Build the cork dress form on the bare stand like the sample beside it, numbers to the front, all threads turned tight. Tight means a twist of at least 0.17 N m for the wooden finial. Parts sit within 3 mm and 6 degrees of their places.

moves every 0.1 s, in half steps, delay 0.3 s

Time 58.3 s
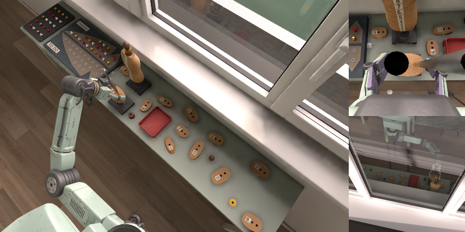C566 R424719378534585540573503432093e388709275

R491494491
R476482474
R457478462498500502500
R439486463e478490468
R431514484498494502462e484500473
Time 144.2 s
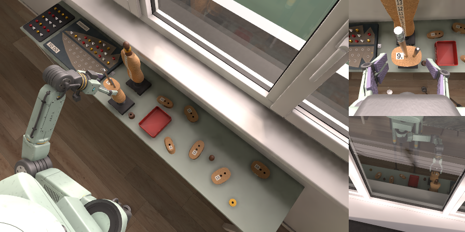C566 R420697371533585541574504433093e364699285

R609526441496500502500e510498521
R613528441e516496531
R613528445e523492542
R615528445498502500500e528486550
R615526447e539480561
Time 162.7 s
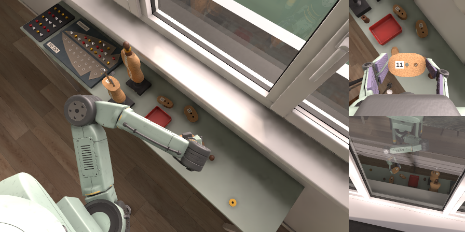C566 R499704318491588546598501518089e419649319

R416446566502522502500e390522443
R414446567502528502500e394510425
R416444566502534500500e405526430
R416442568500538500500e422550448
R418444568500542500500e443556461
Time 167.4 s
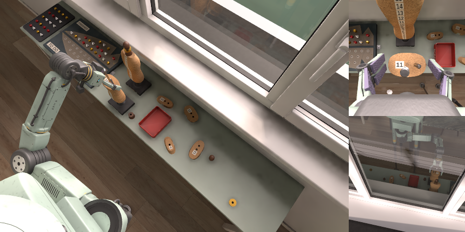C566 R424696378530589535574502432101e367688291

R490470419e474492454
R531484412498500502500e481492464
R571506421e493498487
R601528438e503506510
R614542459500504498500
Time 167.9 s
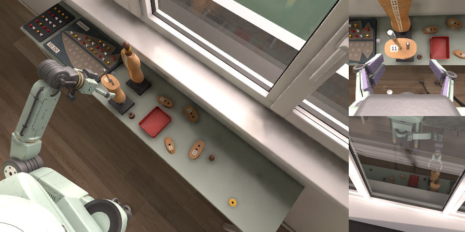C566 R423689362529589535574503433110e361687281

R616550479502508496500
R619558495502512494500e534520553
R616560509502514496500
R611558519502516498500
R615560521500518498500
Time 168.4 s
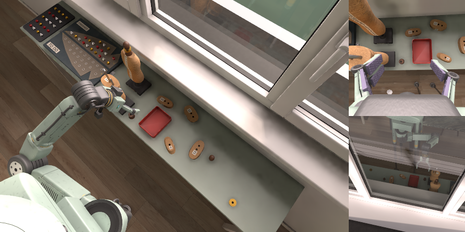C566 R449699352530589535572503430110e364690286

R617560521500518500500e561516569
R615560517500518500500e567510566
R615558515500518500500e569514562
R613558513500518500500e578518558
R611558511500516502500e582518555
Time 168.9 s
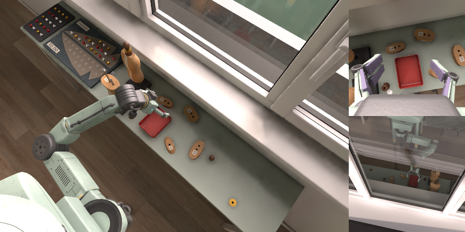C566 R482717357536588529559503419110e382695308

R602554508500514502500e577514546
R574540506500510500500e552514528
R544522504502508498500e529508514
Re512504505
R504502502
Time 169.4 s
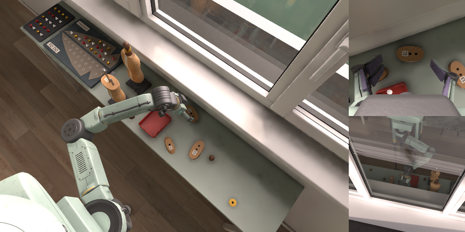C566 R508730360538589523548503412110e399698319

hold
hold
R504522502
R510542505
R511552507
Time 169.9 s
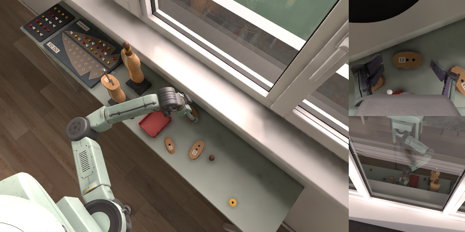C566 R511732360540589523545503411110e403700321

R512548505
R508540503
R506526502
R502512502
Re500492502
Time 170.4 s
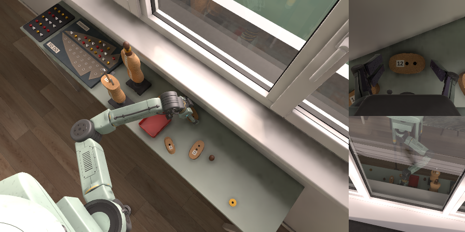C566 R514744361540589523545503411110e405706321

hold
R500500500500500500482
hold
hold
hold
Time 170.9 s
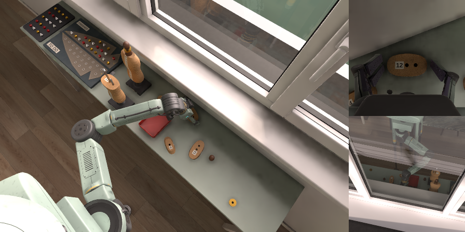C566 R514745362540589523545503411108e405706321

hold
R500500500
R500496500500500500496
R494472498
R489446493
R487436493
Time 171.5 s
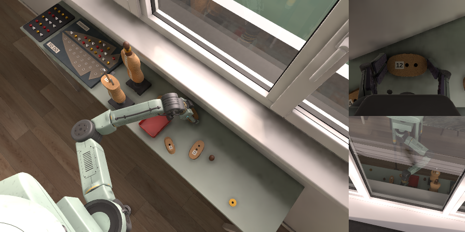C566 R514745362540589523545503411094e405706321

R489446493
R492468497
R498490500
hold
hold
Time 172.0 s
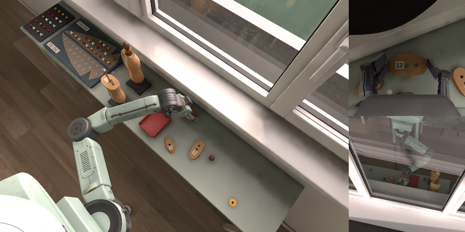C566 R512732360540589523545503411094e403700321

R477480506500498500500e486484495
R453460510500496502500e469474487
R432440517500494502500e457472481
R420432520498492502500e458468479
R414426523498490500500e454464474
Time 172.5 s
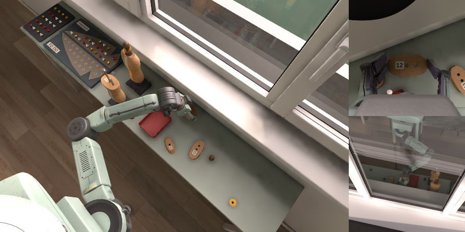C566 R510731360539589523546503411094e402699321

R416426525500490500500e454466472
R413422529502492500500e460466473
R415424531502492500500e466468475
R415424533502490500500e472466476
R417428529502490500500e476464478
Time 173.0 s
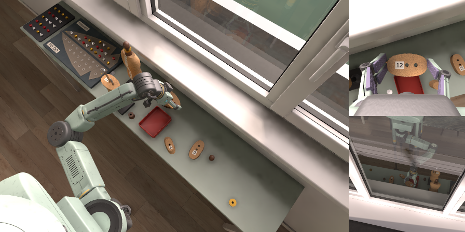C566 R489712366537589526553503415094e390691314

R415422529502490500500e478462478
R414420525502490500500e478458476
R414424519500490500500
R415422515500488500500
R415424511500488502500
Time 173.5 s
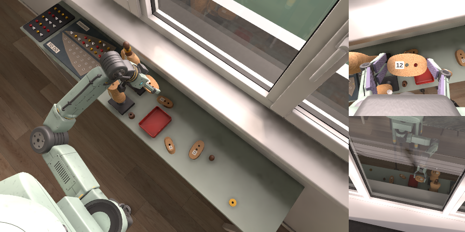C566 R463689375535588531560504420094e380679306

R411430509502488502500e484456473
R403442504502488500500
R402462498502488500500
R422488498502492500500
R452512498502496500500
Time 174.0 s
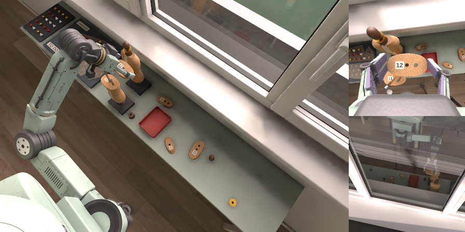C566 R442670379532588535568505426094e377671301

R476520500
R494518500500498500500
R500516500
R502516500e494502494
R500510500e496500496
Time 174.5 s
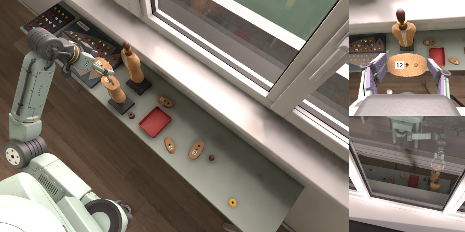C566 R424668378530588538572505431094e371672295

hold
hold
R500512500
R500522498
hold
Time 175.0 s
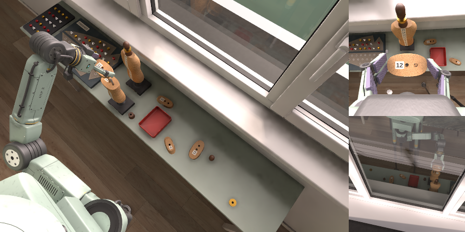C566 R424671378530588538573505431094e370673294

R500504500
hold
hold
R500526500496500500500
R500554502492500499500
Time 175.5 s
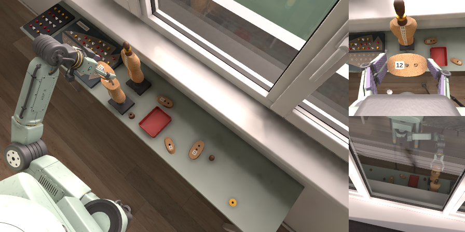C566 R425674378530588538573505431094e370676294

R500574502e491540493
R500574500e487544487
R498560498e489538487
R500542500
R500520500
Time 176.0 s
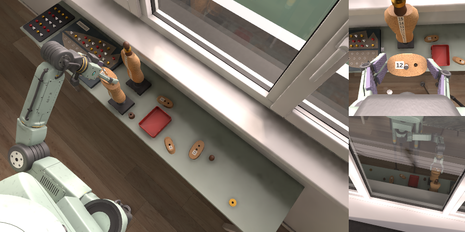C566 R425686378530589535573503431094e369681293

R500506500
hold
hold
R500500500500500500512
hold
hold
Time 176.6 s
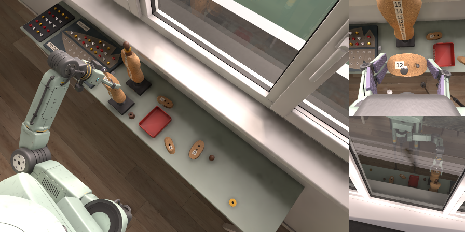C566 R425693378530589535573503431094e367687291

hold
hold
hold
R489492489
R472478468
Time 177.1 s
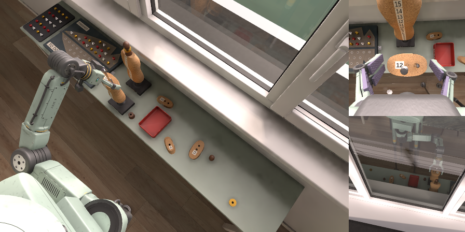C566 R425693378530589535573503431106e367687291

R476472444500492500507
R502480424498476502500e472488452
R542500421496462502500e479482462
R582524434496454502500e498478496
R604540448496450500500e514470523
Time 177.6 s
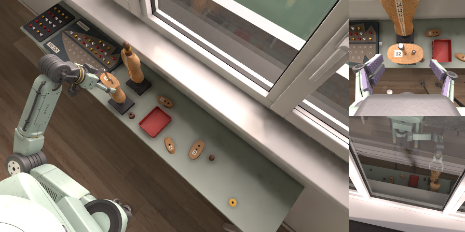C566 R421689370528589536576503435109e364687287

R614544451496448500500
R608546451494450500500
R612548451492450499500e557434569
R612548451492448497500e571408566
R608548451494448498500e588420573
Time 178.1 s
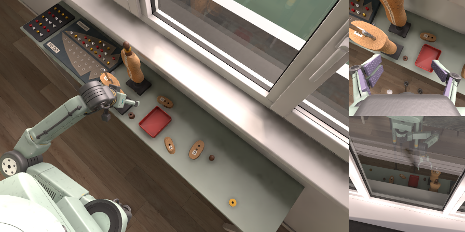C566 R447698352507591542598502479113e368677291

R606550450494450498500e606448583
R606550450494452496500e616468582
R604548448494452496500e622476574
R605548446494452496500e629484565
R605550444494452494500
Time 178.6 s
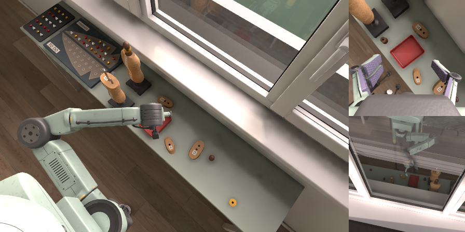C566 R477711338489593535597502526113e393659312

R605550442493450491500
R605550440493450491500
R603550440493452491500e618522526
R588544449493460489500
R567534461495470490500
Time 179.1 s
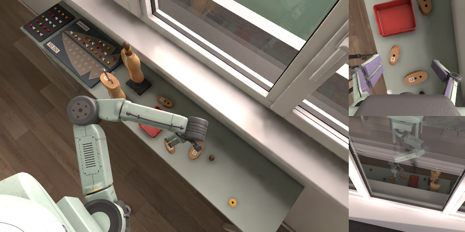C566 R502723325480595524578501563113e422659324

R540522477496482494500
R519510489498492496500
R504502498500498498500
hold
hold
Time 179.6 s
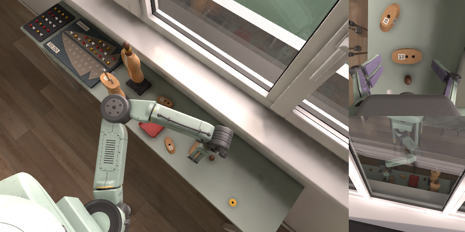C566 R520733314479597514557500582113e446665328

R498520504
R496542504
R494554504
R496548504e498518504
R496538502
